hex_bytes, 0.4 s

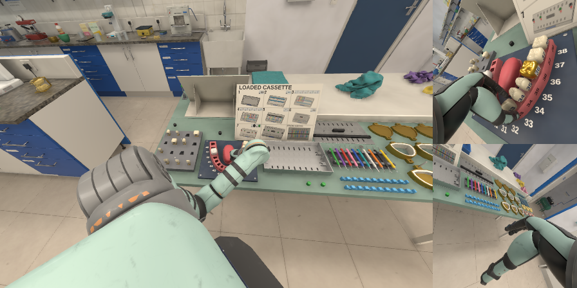R 462 389 -2, 0 100 0, 78 0 62, 81, tips 13 -10 103, 18 89 104, 3 90 105. L 62 599 424, 0 100 0, 68 0 -74, 19, tips 12 -17 104, 13 -60 106, 5 -37 55. Base. Head 52 45. Camera 1430, -4 74 68, 100 5 0

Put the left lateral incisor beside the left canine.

800800800800800800000800800800800800800800800800802804788800800800C437FF7E27FE80080E800800805837800800800800800
